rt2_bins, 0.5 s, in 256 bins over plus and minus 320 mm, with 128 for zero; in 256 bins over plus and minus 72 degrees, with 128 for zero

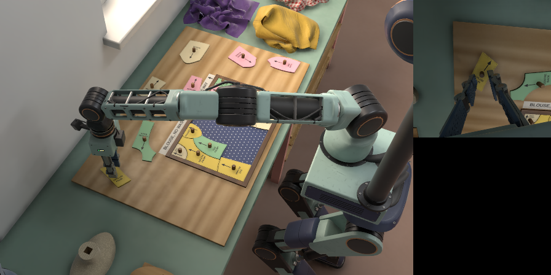R 626 298 55, 0 -1 -100, 34 -94 1, 28. Base. Camera 62 887 1220, 25 -55 -80, -91 -42 0

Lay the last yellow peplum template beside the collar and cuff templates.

0 128 128 123 128 128 128 203 128 128 128
